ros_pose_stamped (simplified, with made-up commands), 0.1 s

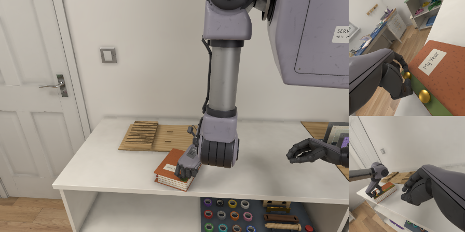R 212 -16 194, -19 83 -53, 92 34 20, 4, tips 15 37 125, 21 57 125, 5 57 125, -12 57 122, -30 58 110. L 189 344 52, 0 0 -100, 87 -49 0, 7, tips 15 -30 108, 22 -60 110, 5 -44 68, -11 -40 60, -27 -37 55. Base. Camera -503 195 690, 85 24 -46, 26 -97 -2
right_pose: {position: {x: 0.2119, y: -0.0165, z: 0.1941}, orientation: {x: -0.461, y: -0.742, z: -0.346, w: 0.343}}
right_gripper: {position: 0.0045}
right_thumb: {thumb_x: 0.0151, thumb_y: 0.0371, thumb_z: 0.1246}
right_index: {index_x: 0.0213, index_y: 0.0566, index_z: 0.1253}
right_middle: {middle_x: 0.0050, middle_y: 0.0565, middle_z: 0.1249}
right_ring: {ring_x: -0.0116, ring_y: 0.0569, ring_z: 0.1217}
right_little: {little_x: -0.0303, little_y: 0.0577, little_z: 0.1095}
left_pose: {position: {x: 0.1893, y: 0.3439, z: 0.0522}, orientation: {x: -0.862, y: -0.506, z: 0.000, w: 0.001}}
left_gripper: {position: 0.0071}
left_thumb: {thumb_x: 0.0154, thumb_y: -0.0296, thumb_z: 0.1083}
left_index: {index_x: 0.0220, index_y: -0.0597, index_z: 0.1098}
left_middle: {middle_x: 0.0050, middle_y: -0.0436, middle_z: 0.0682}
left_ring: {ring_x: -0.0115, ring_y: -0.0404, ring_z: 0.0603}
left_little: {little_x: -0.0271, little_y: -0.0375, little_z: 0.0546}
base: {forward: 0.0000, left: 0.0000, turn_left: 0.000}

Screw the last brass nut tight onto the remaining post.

right_pose: {position: {x: 0.2120, y: -0.0166, z: 0.1941}, orientation: {x: -0.461, y: -0.742, z: -0.346, w: 0.343}}
right_thumb: {thumb_x: 0.0152, thumb_y: 0.0371, thumb_z: 0.1247}
right_index: {index_x: 0.0212, index_y: 0.0567, index_z: 0.1250}
right_middle: {middle_x: 0.0050, middle_y: 0.0557, middle_z: 0.1249}
right_ring: {ring_x: -0.0119, ring_y: 0.0570, ring_z: 0.1217}
right_little: {little_x: -0.0306, little_y: 0.0581, little_z: 0.1095}
left_pose: {position: {x: 0.1894, y: 0.3439, z: 0.0520}, orientation: {x: -0.882, y: -0.472, z: 0.000, w: 0.001}}
left_gripper: {position: 0.0000}
left_thumb: {thumb_x: 0.0165, thumb_y: -0.0395, thumb_z: 0.1042}
left_index: {index_x: 0.0210, index_y: -0.0487, index_z: 0.1038}
left_middle: {middle_x: 0.0050, middle_y: -0.0436, middle_z: 0.0661}
left_ring: {ring_x: -0.0114, ring_y: -0.0414, ring_z: 0.0579}
left_little: {little_x: -0.0271, little_y: -0.0385, little_z: 0.0531}
